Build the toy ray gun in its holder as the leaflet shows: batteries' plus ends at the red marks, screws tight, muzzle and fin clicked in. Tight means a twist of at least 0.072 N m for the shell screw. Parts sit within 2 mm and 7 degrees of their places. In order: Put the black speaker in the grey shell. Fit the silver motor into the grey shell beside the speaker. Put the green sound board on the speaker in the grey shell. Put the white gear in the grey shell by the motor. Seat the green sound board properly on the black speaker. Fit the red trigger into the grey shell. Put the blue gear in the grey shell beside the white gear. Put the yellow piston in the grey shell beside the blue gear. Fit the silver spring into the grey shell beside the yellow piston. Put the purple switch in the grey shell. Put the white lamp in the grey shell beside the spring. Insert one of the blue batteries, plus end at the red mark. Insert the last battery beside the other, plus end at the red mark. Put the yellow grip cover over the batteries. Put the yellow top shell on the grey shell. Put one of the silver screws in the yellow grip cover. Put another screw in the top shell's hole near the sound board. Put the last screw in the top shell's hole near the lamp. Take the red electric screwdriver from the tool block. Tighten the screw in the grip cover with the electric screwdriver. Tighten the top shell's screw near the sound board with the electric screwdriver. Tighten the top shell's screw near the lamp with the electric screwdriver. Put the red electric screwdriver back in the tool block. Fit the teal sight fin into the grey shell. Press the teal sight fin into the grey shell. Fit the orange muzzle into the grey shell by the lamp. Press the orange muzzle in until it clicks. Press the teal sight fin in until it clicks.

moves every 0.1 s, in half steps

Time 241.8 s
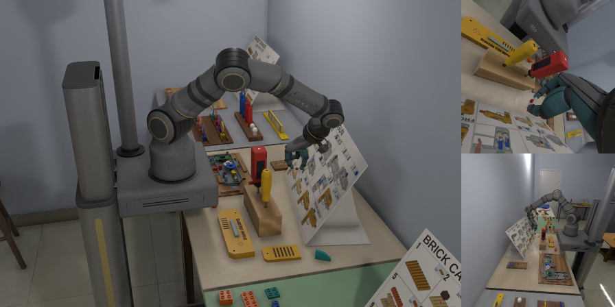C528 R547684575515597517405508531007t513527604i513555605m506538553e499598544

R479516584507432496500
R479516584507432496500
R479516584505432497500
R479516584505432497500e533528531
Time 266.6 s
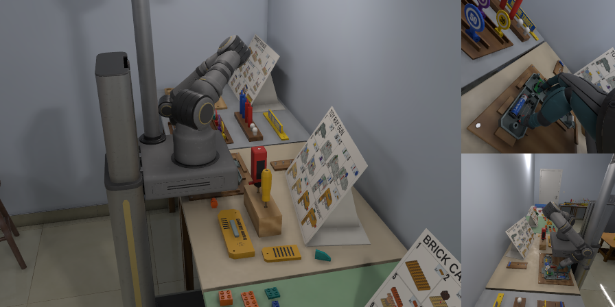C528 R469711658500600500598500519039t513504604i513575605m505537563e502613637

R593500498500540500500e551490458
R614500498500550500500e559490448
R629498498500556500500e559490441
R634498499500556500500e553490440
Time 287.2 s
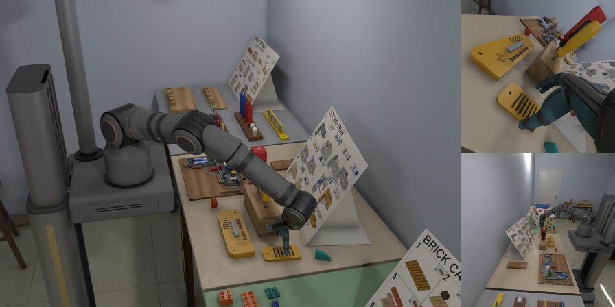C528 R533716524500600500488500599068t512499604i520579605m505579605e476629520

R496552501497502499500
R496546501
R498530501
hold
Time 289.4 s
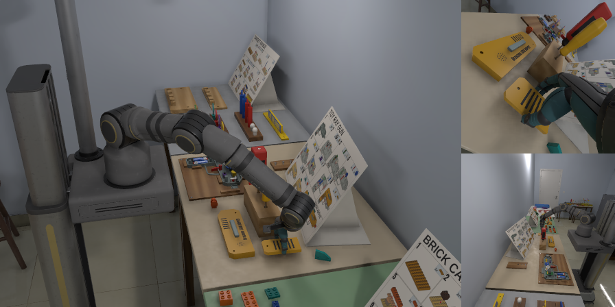C528 R532717525500600499489501599051t513507604i520571606m505571605e475629520

hold
hold
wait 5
R473486511
R445472522
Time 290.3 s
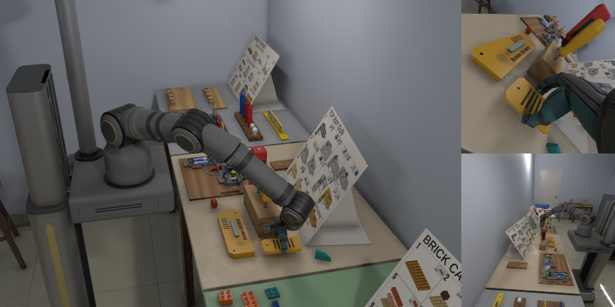C528 R531717525500600499489501599051t512507604i520571606m505571605e475627520

R416454533500498500500e456398499
R398446538
R387442543501498502500
R383440545
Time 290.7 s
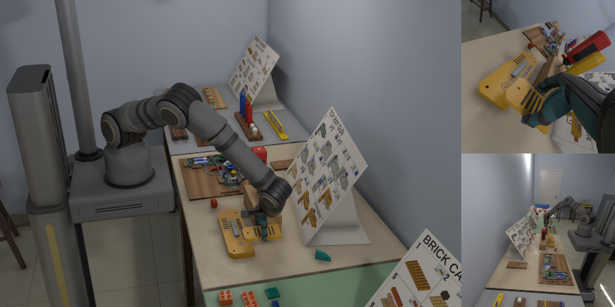C528 R516709531501600499488501599051t512507604i520571606m505571605e466609520

R384442549501498502500
R387446557
R400460577501496502500
R419476598
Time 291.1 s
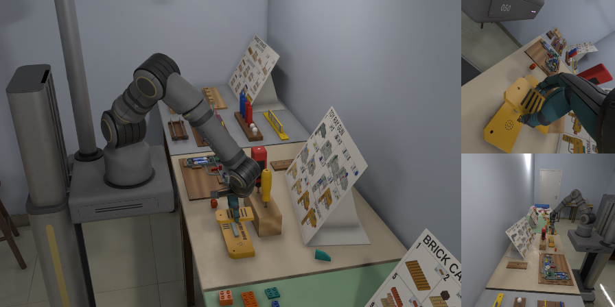C528 R498700540501600499487501599051t512507604i520571606m505571605e454593525

R441494617
R457506626502498503500
R466514632
R471516633501496502500
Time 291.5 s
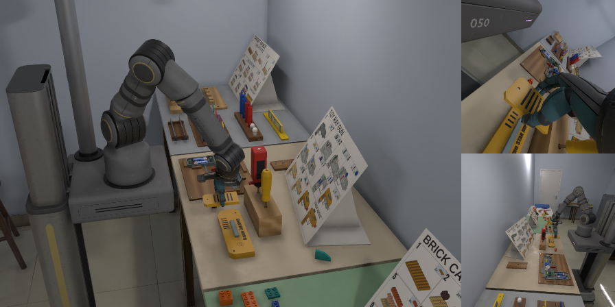C528 R489700560500600499486501599051t512507604i520571606m505571605e452588532

R471518633
R471518633
R471518633
R471516633502498499500
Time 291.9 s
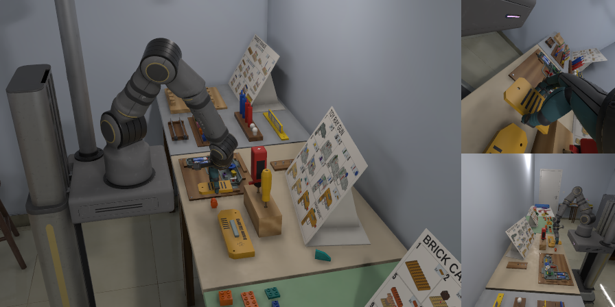C528 R485703583500600499484501599051t512507604i520571606m506571605e457589536

R471516633
R471516633502498499500
R472518634
R472518634503498501500
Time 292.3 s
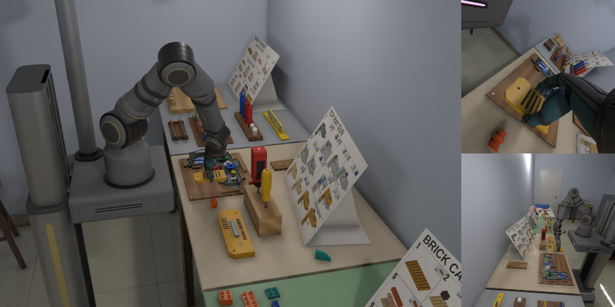C528 R480706605500600499483501599051t512507604i520571606m506571605e466594542

R472516634
R474516633502498499500
R474516636502498499500
R474518636
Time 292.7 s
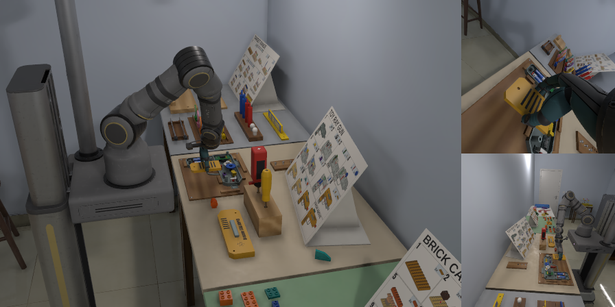C528 R475709627500600499482501598051t512507604i520571606m506571605e475600556

R474518636502498499500
R475516631
R477514617502498499500
R481510597
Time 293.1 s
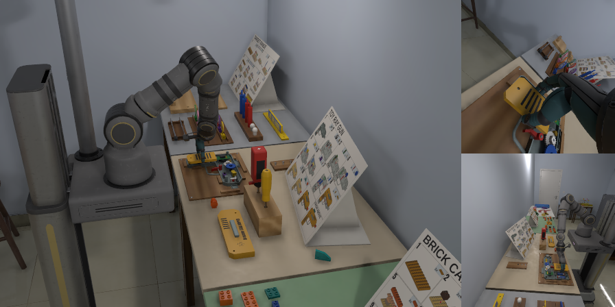C528 R471712649500600499481501598051t512507604i520571606m506571605e476605574

R488506564
hold
hold
hold
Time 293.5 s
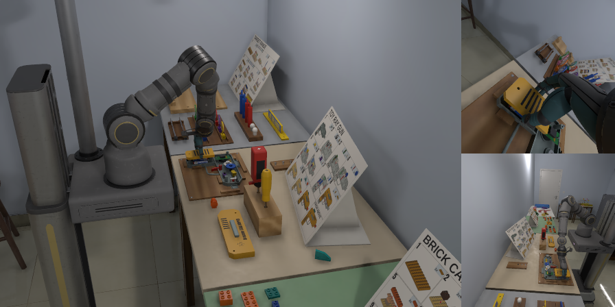C528 R469713657500600500480500598051t512507604i520571606m506571605e475606582

hold
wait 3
R502498496i501493500m499492499
hold
hold
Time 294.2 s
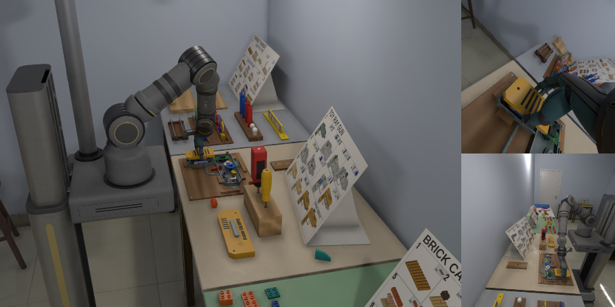C528 R469713657500600500480500598051t512507604i521571606m505571605e475607581

hold
R503514498499500503500
R503526498
R503526498499500503500
hold
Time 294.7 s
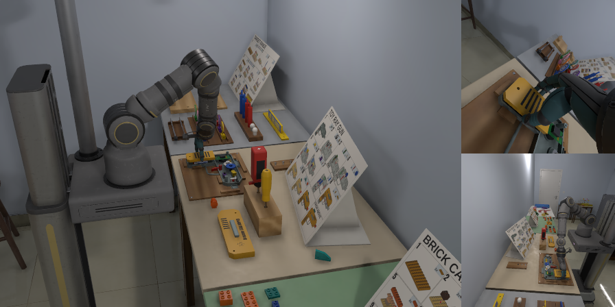C528 R470716657499600500480500598051t512507604i521571606m505571605e477609582

hold
hold
hold
R500502500
R500504500498500501500
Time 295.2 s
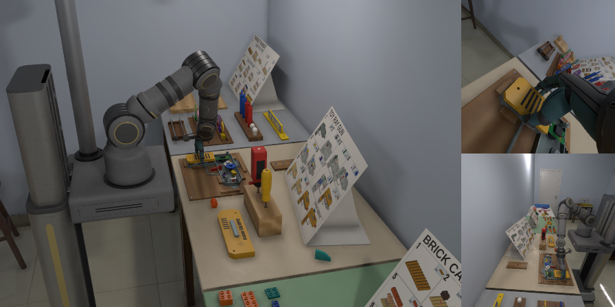C528 R470717657499600500480500598051t512507604i521571606m505571605e477610582

R500506500
R502506499
hold
hold
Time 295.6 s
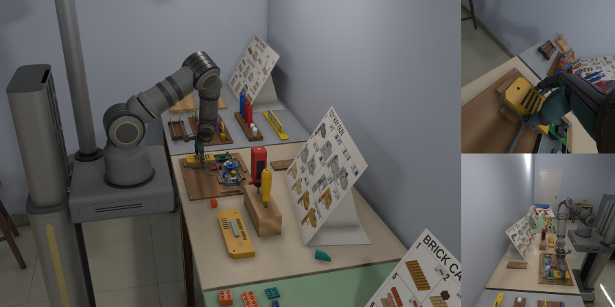C528 R470718657498600499480501598051t512507604i521571606m505571605e477611583

Rt501515499i499493499
R502500499
hold
hold
